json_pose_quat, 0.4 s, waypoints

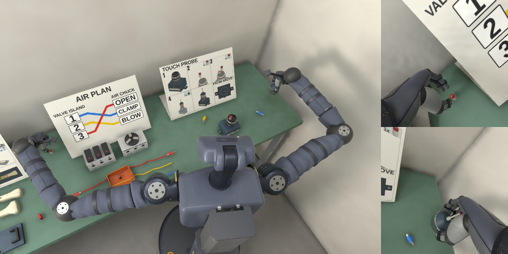R 585 -406 182, 0 0 -100, 96 -29 0, 48, tips 15 16 124, 21 80 125, 4 79 125, -13 74 122, -28 76 109. L 379 749 59, 0 0 -100, -97 -23 0, 23, tips 15 -28 124, 24 -66 125, 7 -66 126, -10 -40 66, -21 -39 59. Base. Camera -262 183 1170, 53 -10 -84, -10 -99 5
{"right": {"position": [0.585, -0.406, 0.182], "rotation": [0.000, 0.803, 0.596, 0.000], "gripper": 0.048, "thumb": [0.015, 0.016, 0.124], "index": [0.021, 0.080, 0.125], "middle": [0.004, 0.079, 0.125], "ring": [-0.013, 0.074, 0.122], "little": [-0.028, 0.076, 0.109]}, "left": {"position": [0.379, 0.749, 0.059], "rotation": [0.000, -0.784, 0.620, 0.000], "gripper": 0.023, "thumb": [0.015, -0.028, 0.124], "index": [0.024, -0.066, 0.125], "middle": [0.007, -0.066, 0.126], "ring": [-0.010, -0.040, 0.066], "little": [-0.021, -0.039, 0.059]}, "base": [0.000, 0.000, 0.000]}

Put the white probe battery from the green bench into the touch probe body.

{"right": {"position": [0.584, -0.406, 0.182], "gripper": 0.034, "thumb": [0.017, 0.038, 0.120], "index": [0.021, 0.066, 0.123], "middle": [0.004, 0.071, 0.123], "little": [-0.028, 0.075, 0.109]}, "left": {"position": [0.378, 0.749, 0.028], "middle": [0.006, -0.066, 0.125], "ring": [-0.010, -0.040, 0.065]}}
